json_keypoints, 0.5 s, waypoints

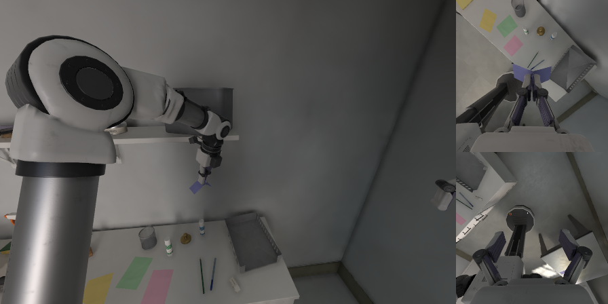R 564 -247 642, 0 0 -100, 0 -100 0, 96. L 514 379 557, 0 31 -95, 98 -21 -7, 2. Camera 136 48 858, 80 47 -36, 51 -86 0
{"right": {"points": [564.0, -247.3, 762.3, 563.8, -189.4, 642.2, 563.8, -305.4, 642.4]}, "left": {"points": [514.4, 341.6, 670.6, 524.8, 377.1, 555.9, 503.7, 381.6, 557.5]}}

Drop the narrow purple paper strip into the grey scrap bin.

{"right": {"points": [563.9, -247.7, 762.3, 563.8, -189.7, 642.3, 563.8, -305.7, 642.3]}, "left": {"points": [515.1, 278.0, 862.9, 550.6, 322.7, 756.8, 532.2, 333.2, 757.2]}}
